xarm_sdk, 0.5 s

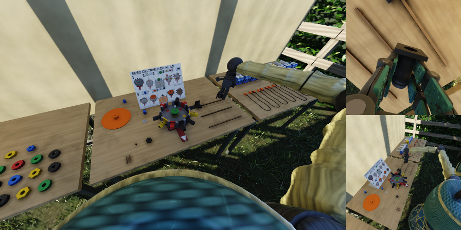R 793 -423 947, 0 0 -100, 80 -60 0, 27. Base. Head -4 48. Camera 129 -6 1492, 67 -4 -74, -6 -100 0
arm.set_servo_cartesian([792.7, -422.9, 946.8, 179.9, 0.0, 53.0])
arm.set_gripper_position(207)
base.move(0.0, 0.0, 0.0)
head.move(-3.6, 48.0)

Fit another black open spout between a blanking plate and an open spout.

arm.set_servo_cartesian([802.1, -269.6, 967.1, 180.4, -0.1, 107.3])
arm.set_gripper_position(132)
